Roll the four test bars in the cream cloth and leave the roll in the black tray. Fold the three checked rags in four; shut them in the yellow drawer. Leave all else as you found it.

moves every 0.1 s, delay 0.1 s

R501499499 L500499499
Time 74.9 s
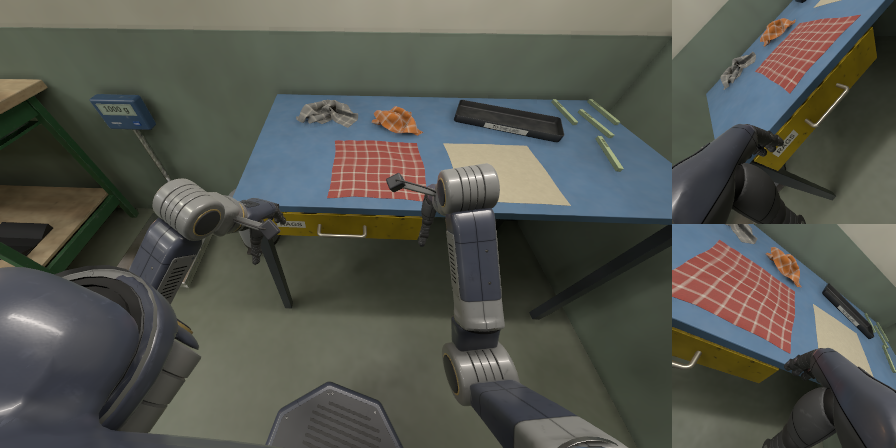C550 R553615347500600500532500595096t515488623i521606624m504606625r487607622l472604602e559619270 L462617336500600500469500405096t515512623i521394624m504394625r487393622l472396602e409616274 E519550

R500497499 L501497499
R500491499e500492500 L501491499e500492501
R500484499e500483499 L501483499e501484499
R501477498e500478500 L500477498e500478500
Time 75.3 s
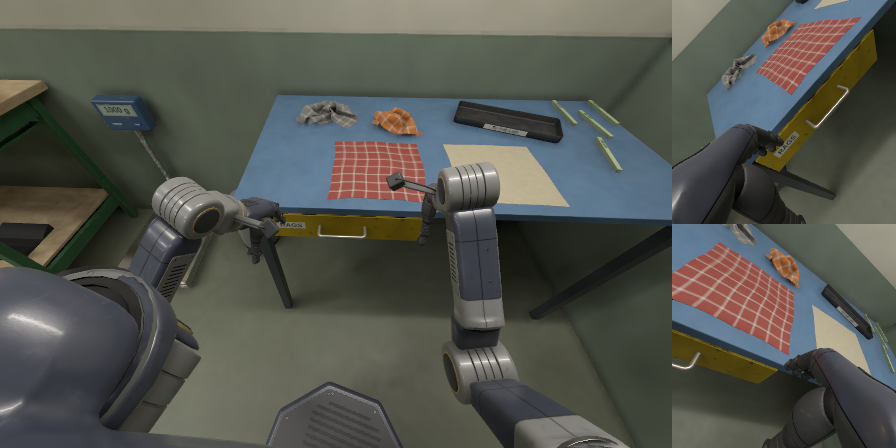C550 R553614347500600500532500595096t515488623i521606624m504606625r487607622l472604602e559620270 L462616336500600500469500405096t515512623i521394624m504394625r487393622l472396602e409617274 E519550

R501473498e500477503 L500473498e498476505
R501474499e500477503 L501474499e498476506
R500478499e500479501 L501478499e499478503
R500481499e500480500 L500481499e500480500
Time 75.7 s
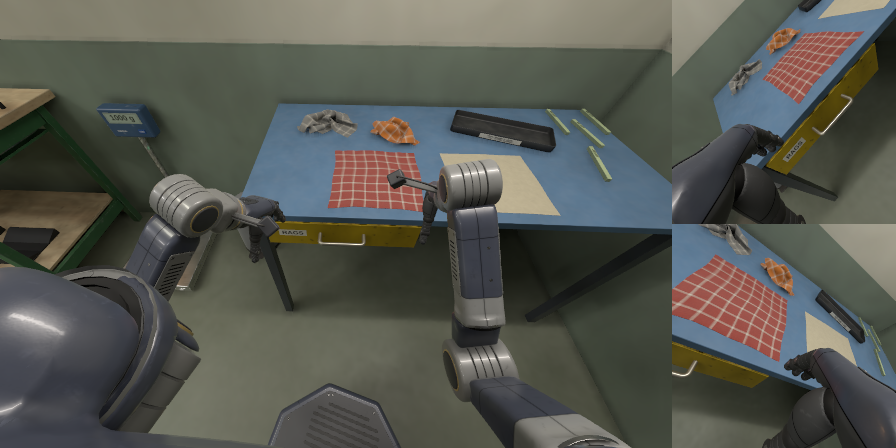C550 R553613347500600500532500595096t515488623i521606624m504606625r487607622l472604602e559619271 L462615336500600500469500405096t515512623i521394624m504394625r487393622l472396602e408616276 E519550

R500481499e500481499 L500481499e501481499
R501480498e500480499 L500480499e501480500
R501481498e501481499 L501480498e501481499
R501486499e501483496 L501485498e502484494
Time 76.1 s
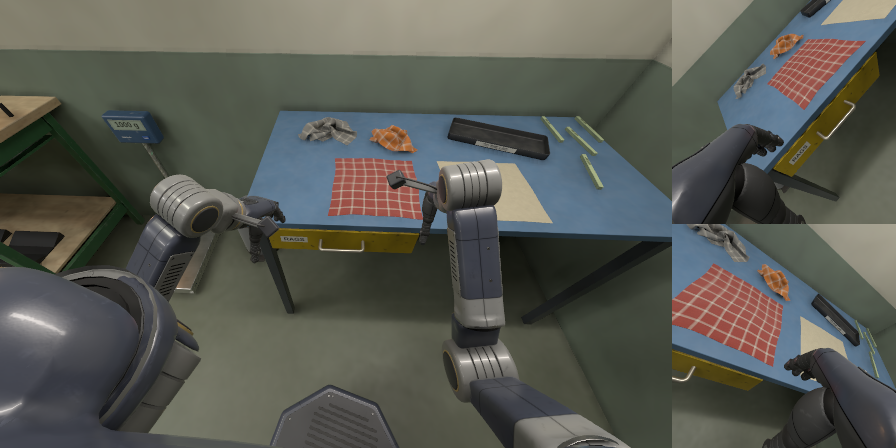C550 R553613347500600500532500595096t515488623i521606624m504606625r487607622l472604602e559620271 L462615336500600500469500405096t515512623i521394624m504394625r487393622l472396602e408617275 E519550

R501493499e500491497 Le502491495
hold
hold
hold
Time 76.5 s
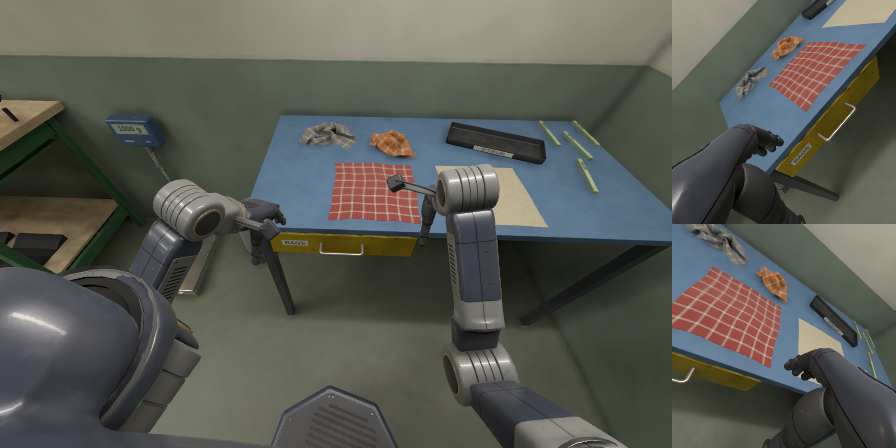C550 R553615347500600500532500595096t515488623i521606624m504606625r487607622l472604602e559619270 L462617336500600500469500405096t515512623i521394624m504394625r487393622l472396602e409616274 E519550

R500499499
E499500
E485503
E459508
E425515
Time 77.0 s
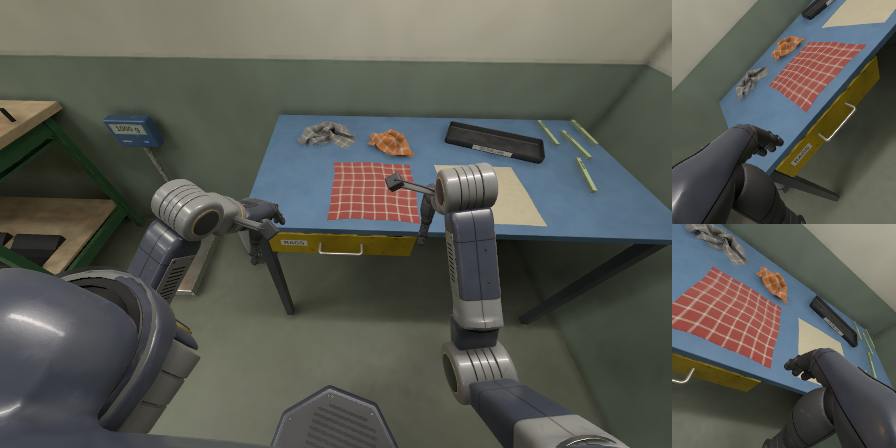C551 R551614348500600500530500595096t515488623i521606624m504606625r487607622l472604602e558619271 L460617336500600500470500405096t515512623i521394624m504394625r487393622l472396602e408616272 E518550

E394521
E372526
E363527
E367527
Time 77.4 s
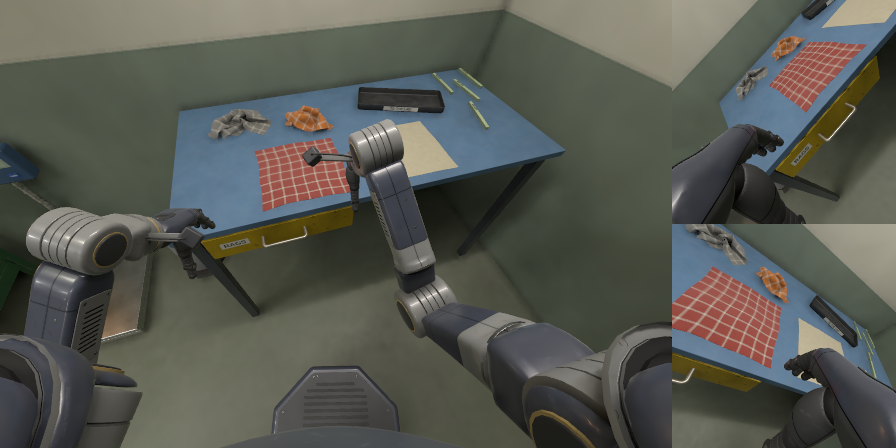C555 R502613359500600500491500600096t515488623i521606624m504606625r487607622l472604602e538618292 L423615313500600500510500400096t515512623i521394624m504394625r487393622l472396602e399615234 E495555

E385523
E414517
E450510
hold
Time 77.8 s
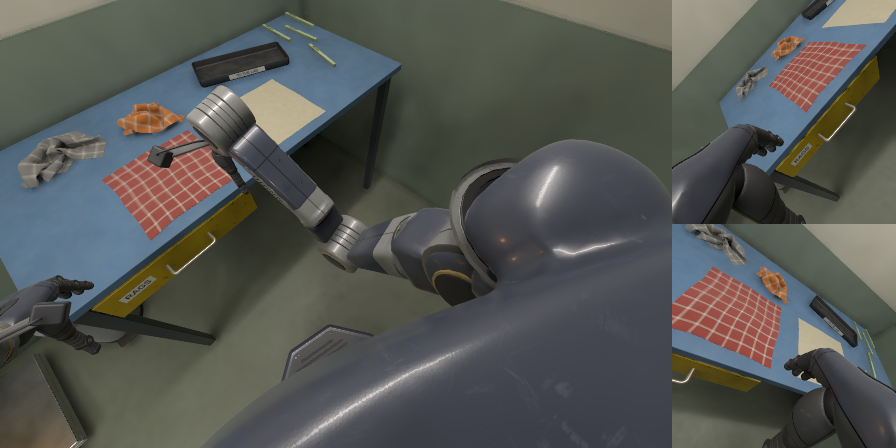C561 R438611344500600500442500581096t515488623i521606624m504606625r487607622l472604602e503616304 L393613265500600500558500419096t515512623i521394624m504394625r487393622l472396602e412613185 E465561

hold
hold
hold
hold
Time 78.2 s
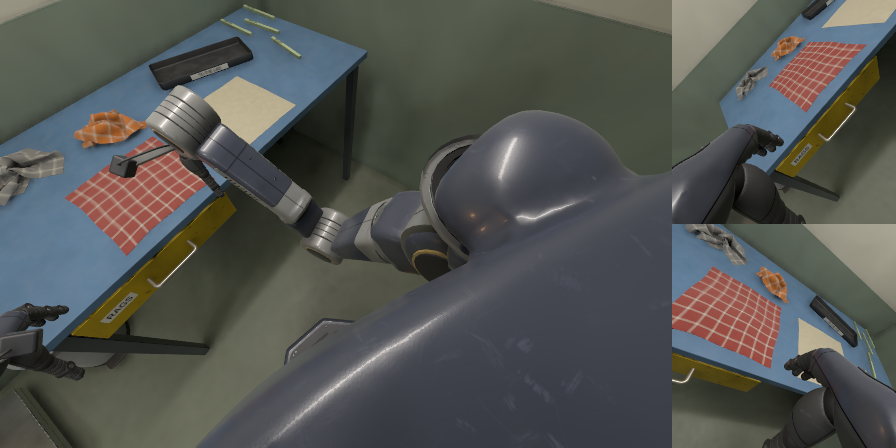C562 R429611339500600500435500576096t515488623i521606624m504606625r487607622l472604602e498616305 L391613256500600500565500424096t515512623i521394624m504394625r487393622l472396602e417613178 E460562

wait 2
L501499500 B501497502
B503492505
B505487508
B507482510
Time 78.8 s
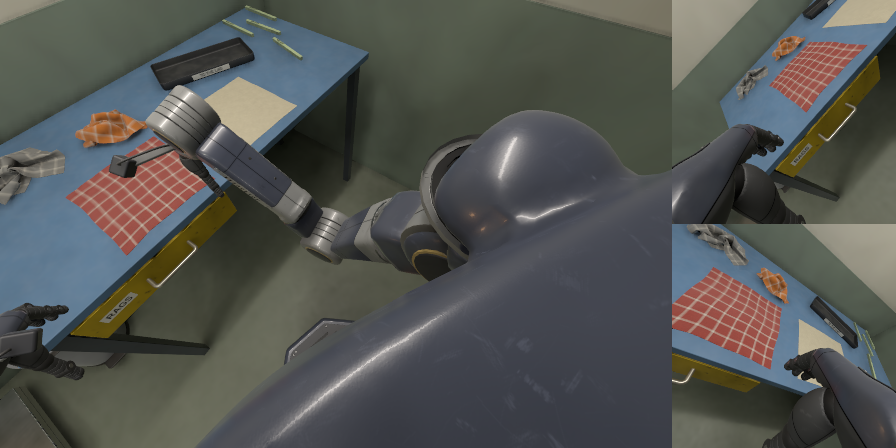C562 R429611340501600500435500576096t515488623i521606624m504606625r487607622l472604602e498616305 L391613257500600500565500424096t515512623i521394624m504394625r487393622l472396602e416613179 E460562

B509477513
B511472517
B513468520
B514464522
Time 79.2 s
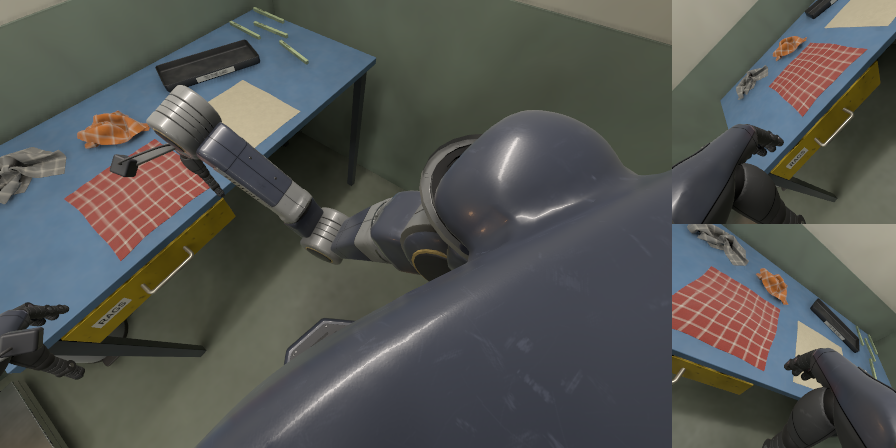C562 R429611340500600500435500576096t515488623i521606624m504606625r487607622l472604602e498616303 L391613257500600500565500424096t515512623i521394624m504394625r487393622l472396602e415613178 E460562

B516459524
B518455526
B519452529
B520449531
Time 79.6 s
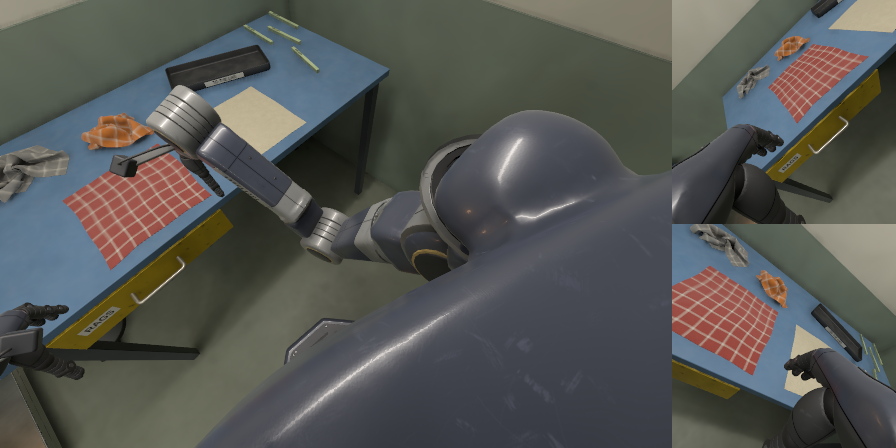C562 R429611340500600500435500576096t515488623i521606624m504606625r487607622l472604602e497616303 L391613257500600500565500424096t515512623i521394624m504394625r487393622l472396602e414613177 E460562

B522445533
B524443534
B525440536
B525438537
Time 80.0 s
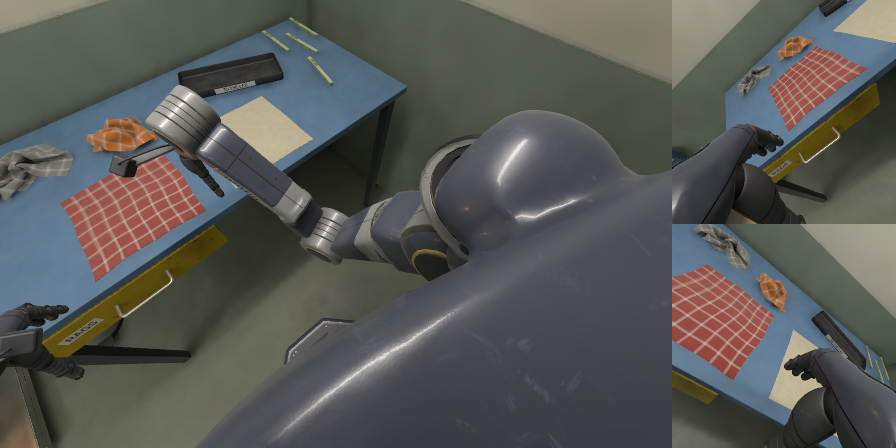C562 R429611340500600500435500576096t515488623i521606624m504606625r487607622l472604602e497616302 L391613256500600500565500424096t515512623i521394624m504394625r487393622l472396602e414613177 E460562

B526436539
B527435540
B527434540
B527434540
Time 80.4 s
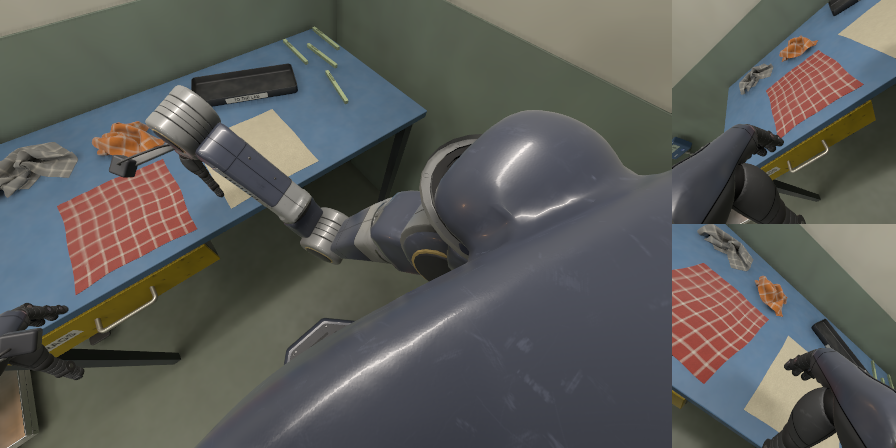C562 R429611339500600500435500576096t515488623i521606624m504606625r487607622l472604602e497616302 L391613256500600500565500424096t515512623i521394624m504394625r487393622l472396602e413613176 E460562

B528433540
B528433541
B528433540
B527434540
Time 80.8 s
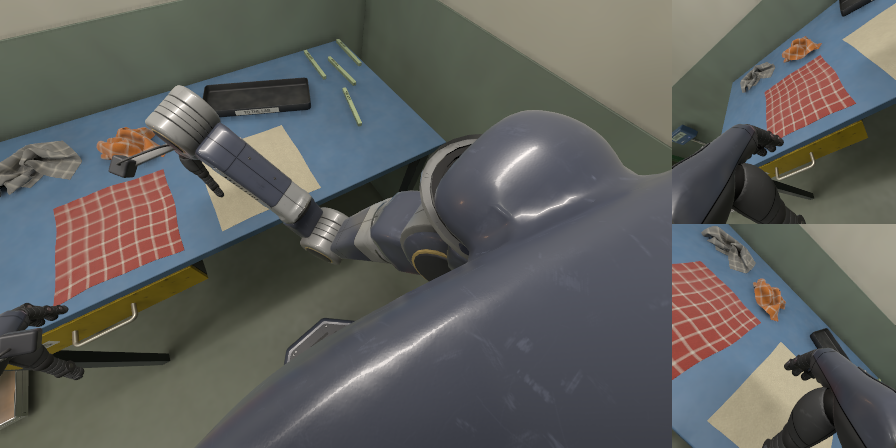C562 R429611339500600500435500576096t515488623i521606624m504606625r487607622l472604602e497616301 L391613256500600500565500424096t515512623i521394624m504394625r487393622l472396602e413613176 E460562

B527436539
B526437538
B525439536
B524441535
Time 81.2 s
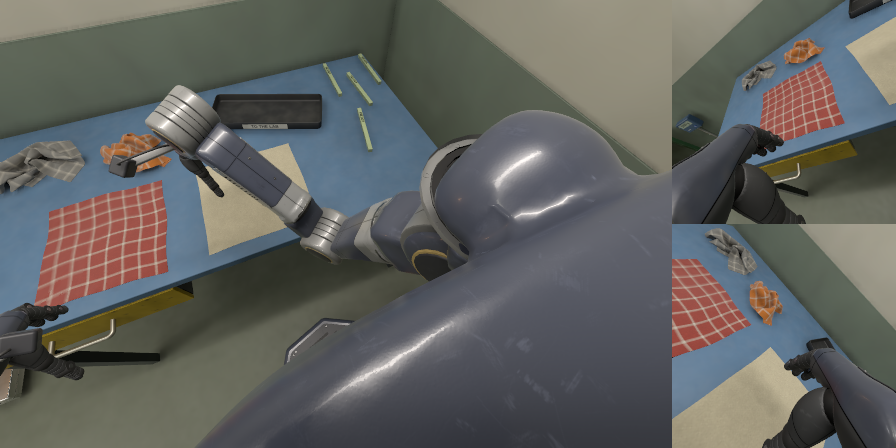C562 R429611339500600500435500576096t515488623i521606624m504606625r487607622l472604602e497616301 L391613256500600500565500424096t515512623i521394624m504394625r487393622l472396602e414613176 E460562

B523444534
B521447533
B520450530
B519454528
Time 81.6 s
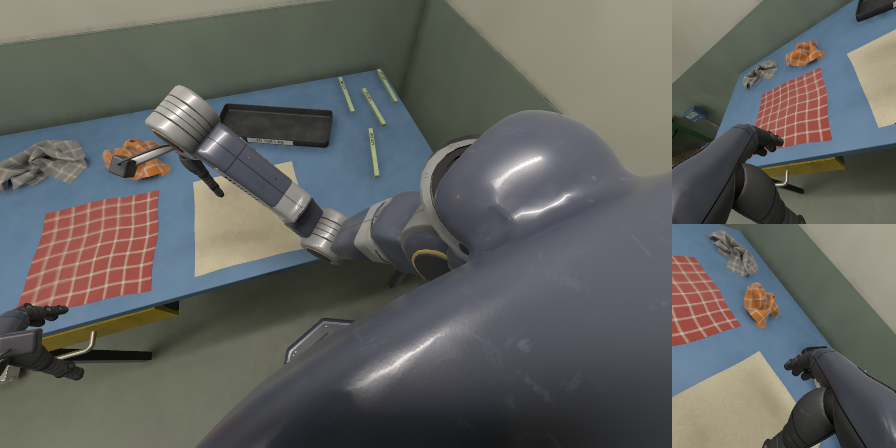C562 R429611339500600500435500576096t515488623i521606624m504606625r487607622l472604602e497616302 L391613256500600500565500424096t515512623i521394624m504394625r487393622l472396602e414613176 E460562

B517458526
B515461523
B513465520
B512470518
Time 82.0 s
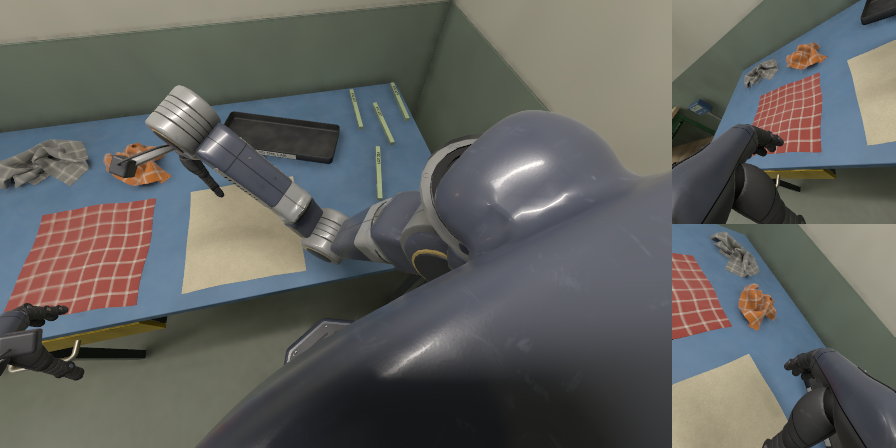C562 R429611339500600500435500576096t515488623i521606624m504606625r487607622l472604602e497616302 L391613256500600500565500424096t515512623i521394624m504394625r487393622l472396602e415613177 E460562

B510475515
B508480512
B506485509
B504489507
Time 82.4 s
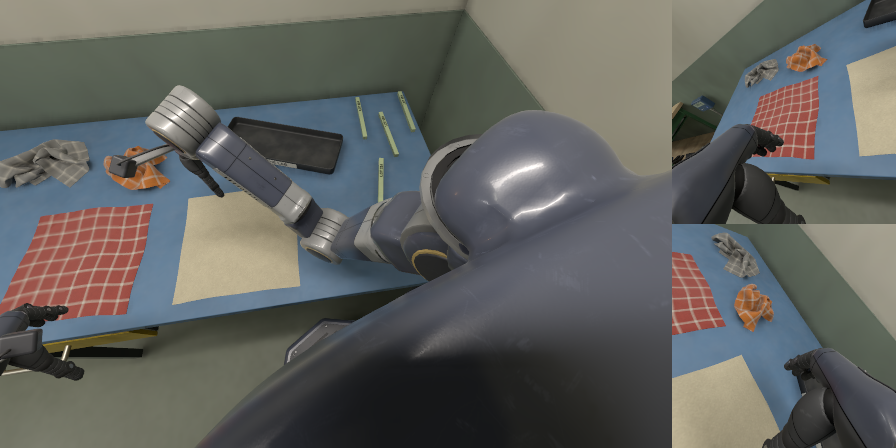C562 R429611339500600500435500576096t515488623i521606624m504606625r487607622l472604602e497616303 L391613256500600500565500424096t515512623i521394624m504394625r487393622l472396602e415613177 E460562

hold
hold
hold
hold
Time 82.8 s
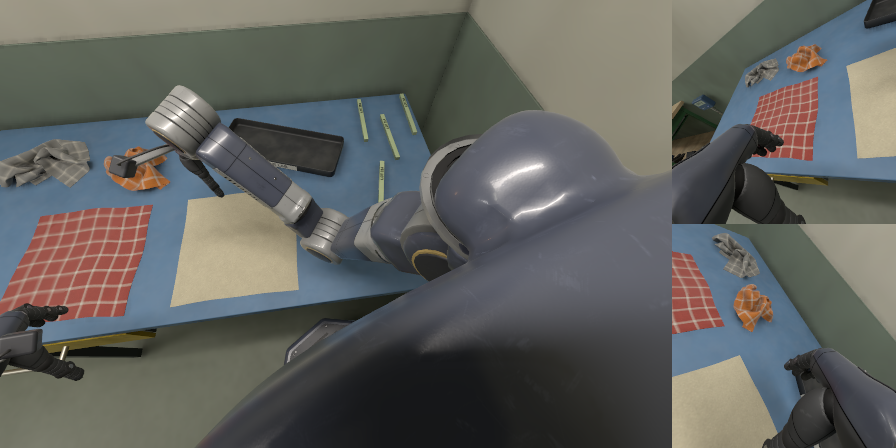C562 R429611339500600500435500576096t515488623i521606624m504606625r487607622l472604602e497616304 L391613256500600500565500424096t515512623i521394624m504394625r487393622l472396602e416613178 E460562

hold
hold
hold
hold
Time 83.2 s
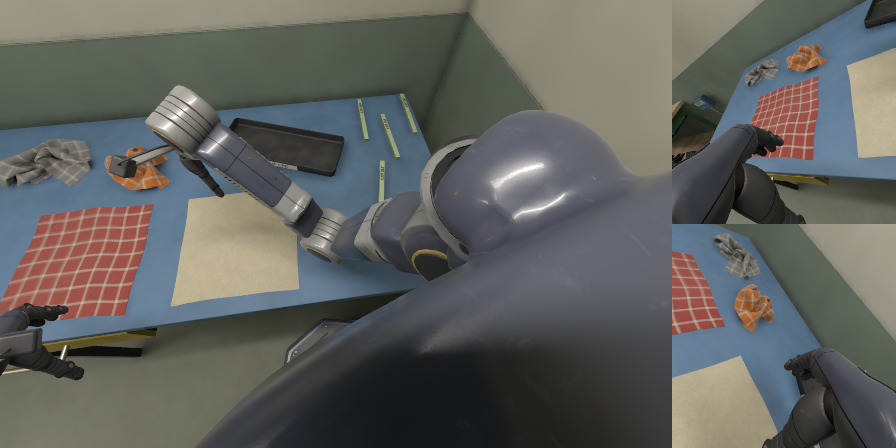C562 R429611339500600500435500576096t515488623i521606624m504606625r487607622l472604602e498616304 L391613256500600500565500424096t515512623i521394624m504394625r487393622l472396602e416613178 E460562

hold
R514501508500507500500t500501500r500499500l500499500
R527503516500514501500t500506502i500497501m500498500r500498500l500498501
R533503519500516501500t500502501i500498501r500498500
R533503519500516501500t500501501i500497501m500497500r500497500l500499501
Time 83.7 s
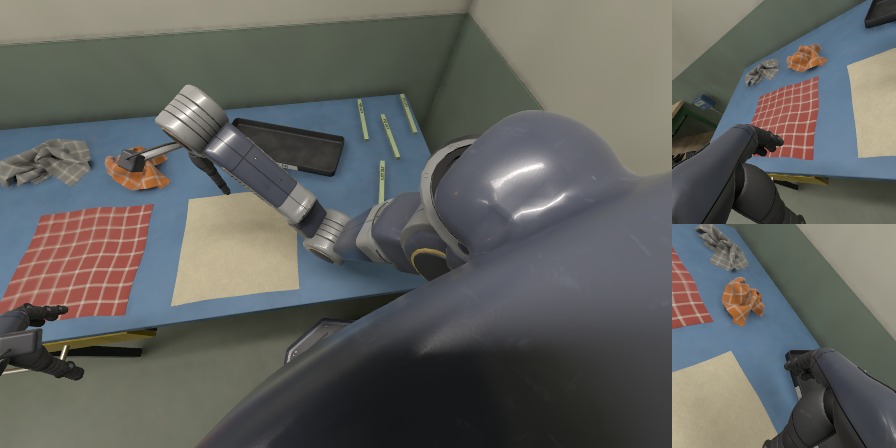C562 R435612343500600500444500583096t515490624i521605624m504606625r488606622l472603603e500617304 L391613256500600500565500424096t515512623i521394624m504394625r487393622l472396602e417613178 E460562

R532503519500516501500r500498500l500498501
R531503519500516500500t500501500i500498500m500497500r500498500l500499501
R531503519500515500500t500506501m500499500
R531503519501515501500t500502500m500497500r500498500l500501500
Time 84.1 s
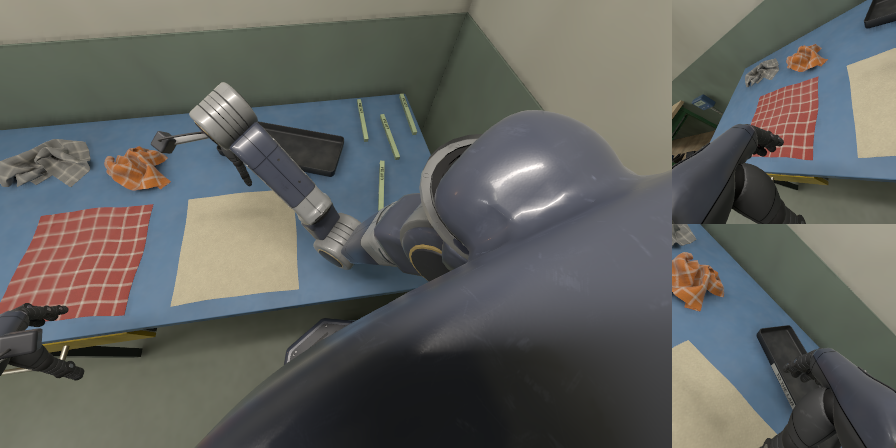C562 R448613351499600500466500594095t515492624i521601626m504603625r488603622l472601604e505620304 L391613256500600500565500424096t515512623i521394624m504394625r487393622l472396602e416613178 E460562

R531503518501516501500t500505501i500504499m500499500l500498501
R531503518500516500500t500510502i500501500m500497501r500497500
R531503519500516500500t499500500i500502499m500498500l500498501
R531503519500516501500t500498499i500500499m500497500r500497500l500499500
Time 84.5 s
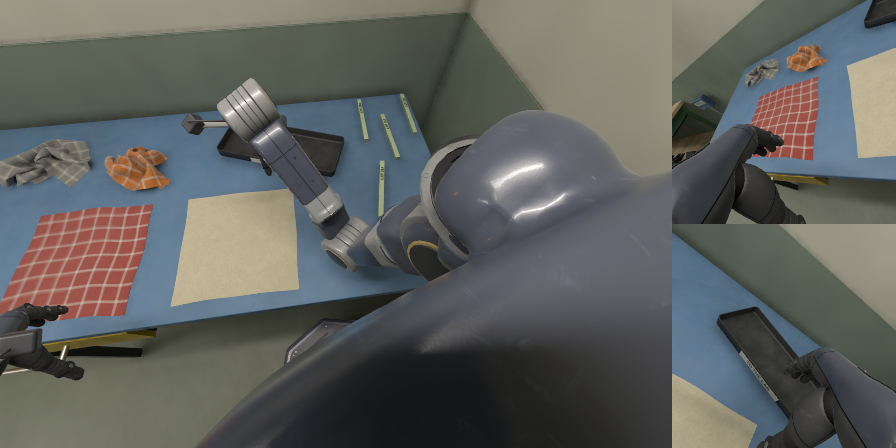C562 R461615360497600501489499599087t515498625i521599626m504600625r488600622l472599605e508621303 L391613256500600500565500424096t515512623i521394624m504394625r487393622l472396602e416613178 E460562

R531503518500516501500i500501499
R531503518500516500500t500500499m500497500r500498500
R531503518501515500500t500501500i500504498m500498500l499502499
R531503519501515501500t500502500i500505498m500497500r500498500l499502499
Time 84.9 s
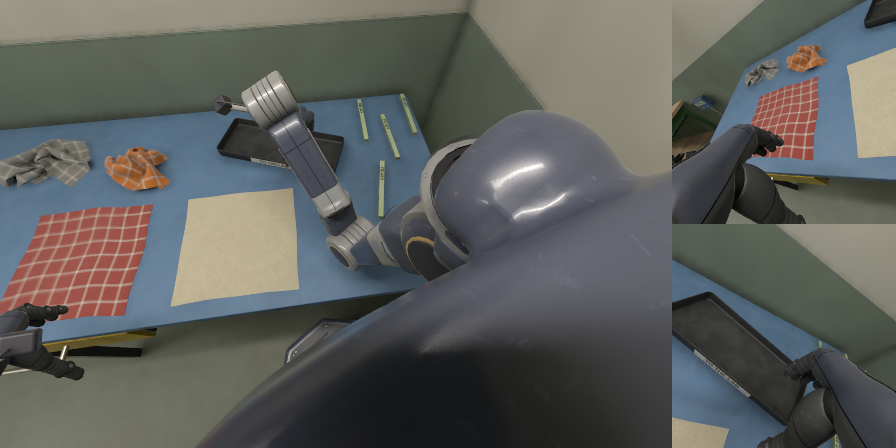C562 R475616368497600501514499599084t515497624i521595627m504597625r488597622l473594607e511622304 L391613256500600500565500424096t515512623i521394624m504394625r487393622l472396602e416613178 E460562

R531503519500516501500t500509501i500504499
R531503518500516501500t500502500i500506498m500498500r500497500l500501500
R531502518500516501500i501498498
R530503518500516500500t500506500i500502499m500497500
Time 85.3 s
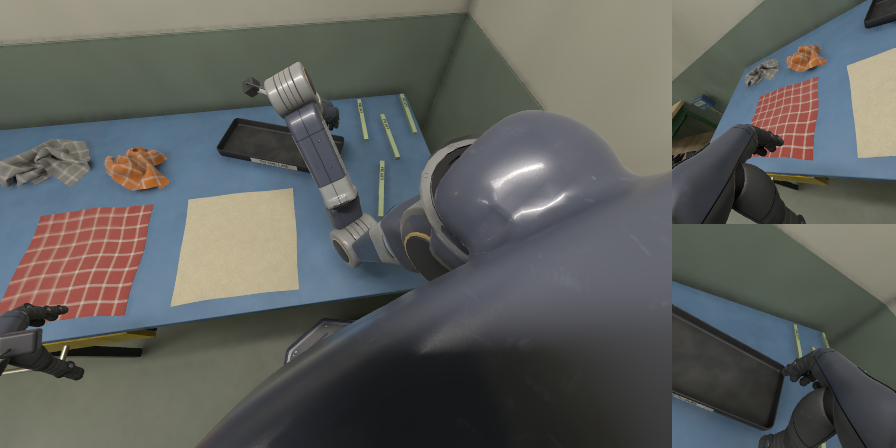C562 R488618377496600503537499593078t515503625i520596627m504594625r488595622l473593608e512622306 L391613256500600500565500424096t515512623i521394624m504394625r487393622l472396602e416613178 E460562

R531503518501516500500t500501500i500504499m500498500r500498500l500499500
R531503518501516501500t500501500i500499499m500497500r500497500l500498501
R531503518500515501500
R531503519500515500500t500503500i500499500m500499500r500499500
